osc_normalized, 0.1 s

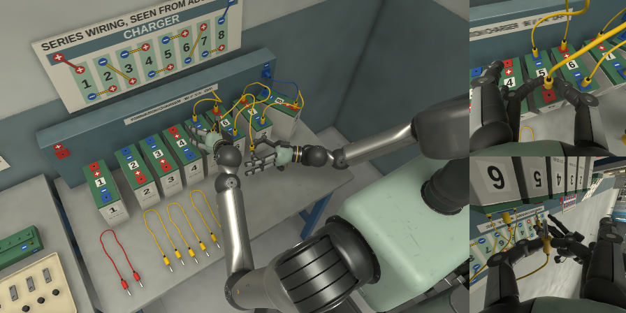R 572 20 948, 62 78 -3, -78 62 2, 9, tips 0 -15 129, 23 86 142, 0 11 130, -23 80 144. L 680 111 984, 83 -21 -51, -31 -94 -11, 10, tips 0 16 145, 23 -76 146, 0 -12 147, -23 -77 146. Base. Camera 7 451 1918, 48 -31 -82, -51 -86 2

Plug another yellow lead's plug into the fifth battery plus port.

[0.004, -0.003, -0.004, -0.003, -0.008, -0.001, 1.00, 0.000, 0.000, 0.000, 0.000, 0.000, 0.000, 0.000, 0.000, 0.000, 0.000, 0.000, 0.000, 0.000, 0.000, 0.000, 0.000, 0.000, 0.000, 1.00, 0.000, 0.000, 0.000, 0.000, -0.006, 0.001, 0.000, 0.000, 0.000, 0.000, 0.000, 0.000, 0.000, 0.000, 0.000]
